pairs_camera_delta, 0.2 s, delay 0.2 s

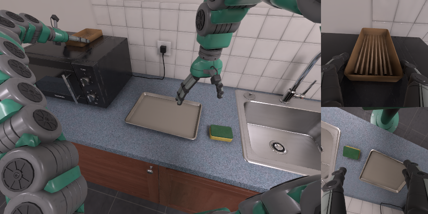R 136 -35 528, 0 73 68, -99 11 -12, 126, tips 0 -75 146, 12 74 147, -12 74 147. L -446 -355 809, 25 -24 94, 96 19 -20, 116, tips 0 67 146, 12 -65 147, -12 -66 147. Camera 587, 0 -73 -68

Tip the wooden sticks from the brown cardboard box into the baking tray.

L: grip=-10 thumb thumb_x=+0 thumb_y=-2 thumb_z=-1 index index_x=+0 index_y=+8 index_z=+0 middle middle_x=+0 middle_y=+8 middle_z=+0
